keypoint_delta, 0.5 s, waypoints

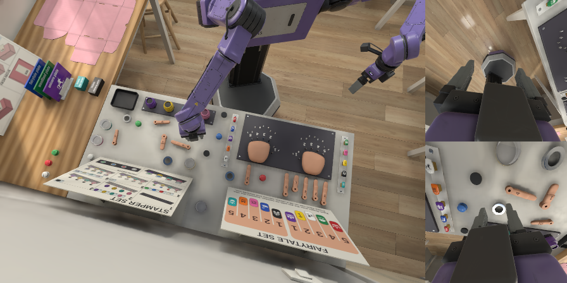R -98 915 298, 0 100 1, -99 0 -16, 44. L 569 819 481, 0 100 0, -85 0 -53, 94. Base. Camera 984, -2 96 29, 100 3 0

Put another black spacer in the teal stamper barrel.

R545534444501501498501501498 L500500500
